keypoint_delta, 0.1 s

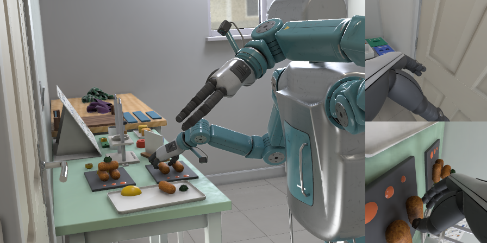R -94 495 1701, -19 65 73, -96 1 -26, 34, tips 15 22 125, 21 71 126, 4 71 126. L 3 159 881, -75 65 13, 14 -3 99, 96, tips 15 12 123, 21 -106 124, 4 -106 125. Base. Camera 537, -1 20 98, 100 5 0

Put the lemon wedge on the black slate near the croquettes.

R497485483495502501488501494t500500500i500502500m500502500 L500500500 B500500500
